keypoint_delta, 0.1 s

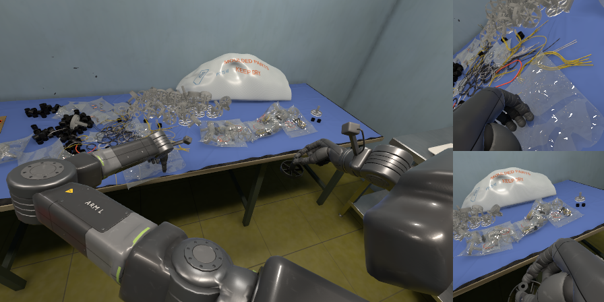R 249 394 444, -66 71 26, 36 0 93, 3, tips 16 34 124, 16 60 125, 6 45 64, -10 43 57, -22 41 52. L -214 618 599, 0 100 1, 48 1 -87, 45, tips 15 -17 124, 21 -77 126, 4 -77 125, -12 -77 122, -27 -79 109. Camera 633, 6 65 75, 100 -9 0

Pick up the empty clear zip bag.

R500500500501500505498500496t501508498i501493498m500500501r500500500l500500500 L510502495499499503504500495t500500500i499501500m500500500r500500500
